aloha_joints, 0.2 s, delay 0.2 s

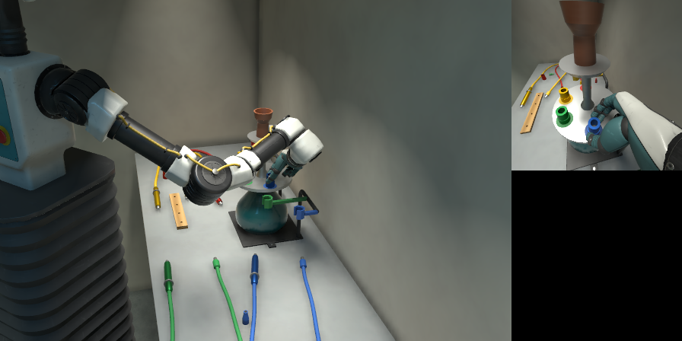R joints 21 50 77 89 -78 -14, 476 -423 222, -14 53 -84, 97 25 -1, 27, tips 16 26 124, 24 68 125, 6 68 125, -10 40 66, -21 39 60. Torso joints 432. Base. Camera -749 -1050 922, 78 44 -44, 49 -87 1
[0.364, 0.880, 1.339, 1.548, -1.357, -0.238, 0.28, 0.016, 0.026, 0.124, 0.024, 0.068, 0.125, 0.006, 0.068, 0.125, -0.010, 0.040, 0.066, -0.021, 0.039, 0.060, 0.432, 0.000, 0.000, 0.000]

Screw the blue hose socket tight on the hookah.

[0.183, 0.968, 1.518, 1.540, -1.107, -0.001, 0.16, 0.015, 0.031, 0.124, 0.024, 0.064, 0.125, 0.006, 0.062, 0.125, -0.010, 0.040, 0.065, -0.021, 0.039, 0.060, 0.432, 0.000, 0.000, 0.000]
